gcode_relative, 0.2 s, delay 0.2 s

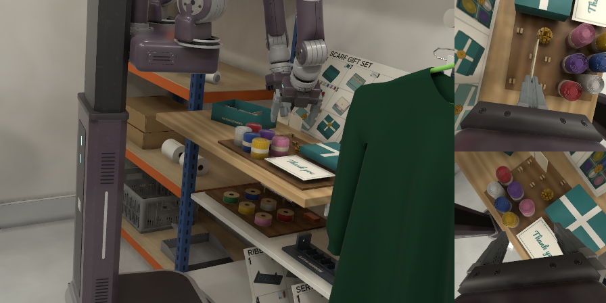R 310 -298 148, 13 48 -87, 97 -25 1, 94. L 410 -55 95, 8 -37 -93, -98 -20 -1, 2. Base. Camera -484 -1800 568, 36 88 -30, 93 -35 10

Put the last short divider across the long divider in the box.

T2 G91 G1 X-5.2 Y26.5 Z1.9 A0.0 B-0.3 C-7.7 S0.0
